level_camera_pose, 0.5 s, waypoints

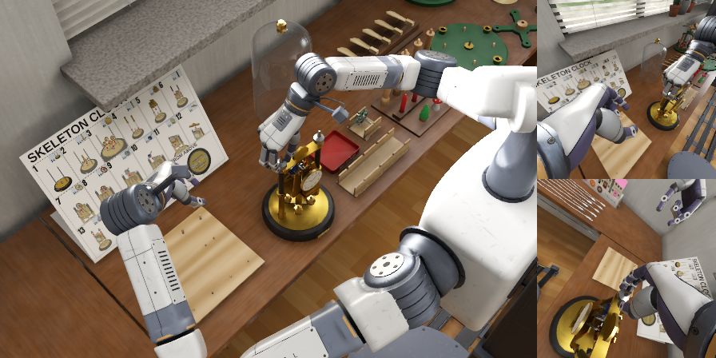R 7 1061 816, 0 100 0, -78 0 -63, 19, tips 14 31 124, 24 64 126, 7 65 126, -10 41 57, -22 41 52. L -164 959 666, 54 82 19, 34 0 -94, 21, tips 16 -22 124, 15 -72 126, 6 -43 74, -10 -40 66, -22 -39 59. Base. Camera 1322, -2 81 59, 100 2 0
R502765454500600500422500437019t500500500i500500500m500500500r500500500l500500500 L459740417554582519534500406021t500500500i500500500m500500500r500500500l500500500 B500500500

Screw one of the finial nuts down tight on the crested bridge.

R502765454500600499407500536003t503517495i498490497m499490496r500501499l501500500
